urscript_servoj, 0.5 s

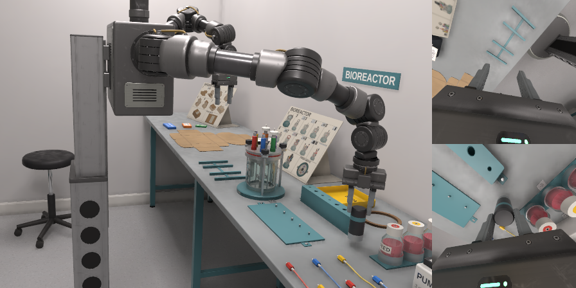R joints 89 37 -123 52 -62 19 55, 613 -480 115, 0 0 -100, 82 -57 0, 41. L joints 121 43 -121 121 -71 15 97, 456 306 307, 0 0 -100, -92 -39 0, 60. Torso joints 811. Base. Camera -116 -1385 552, 30 92 -24, 95 -30 5
servoj([1.5474, 0.6388, -2.1465, 0.9037, -1.0754, 0.3360, 0.9643]) # right
rq_move(160) # right
servoj([2.1187, 0.7539, -2.1117, 2.1170, -1.2416, 0.2591, 1.6988]) # left
rq_move(116) # left
set_torso([0.811])
set_base([0.000, 0.000, 0.0000])

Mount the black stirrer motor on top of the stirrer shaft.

servoj([1.8352, 0.6901, -2.1229, 1.1507, -1.3008, 0.3410, 1.0585]) # right
rq_move(184) # right
servoj([2.1196, 0.7563, -2.1119, 2.1186, -1.2418, 0.2587, 1.6980]) # left
set_base([0.000, 0.000, -0.0002])
